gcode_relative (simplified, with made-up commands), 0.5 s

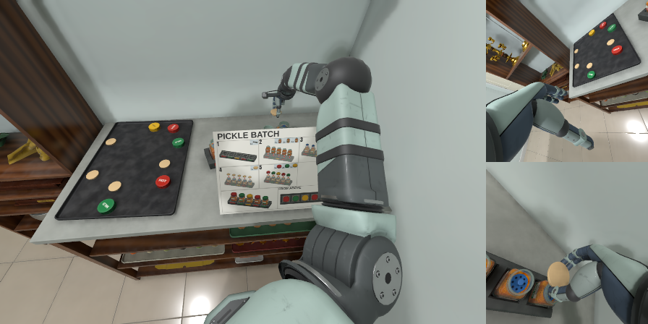R 567 -599 180, 0 0 -100, 79 -62 -1, 42, tips 12 8 104, 20 62 106, 6 62 105, -8 36 48. L 379 228 321, 0 0 -100, -100 0 0, 81, tips 13 10 103, 18 -89 104, 3 -89 105, -11 -90 102. Base. Head -39 49. Camera 115 -50 639, 51 -41 -75, -63 -78 0

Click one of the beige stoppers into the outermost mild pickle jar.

T1 G91 G1 X-24.4 Y-36.3 Z-0.2 A-0.3 B-0.1 C-3.0 S26.5
T1 M100 (thumb) 0.0 -3.0 0.6
T1 M100 (index) 1.0 1.3 0.2
T1 M100 (ring) 0.0 0.0 1.1
T2 G91 G1 X0.0 Y-0.3 Z0.1
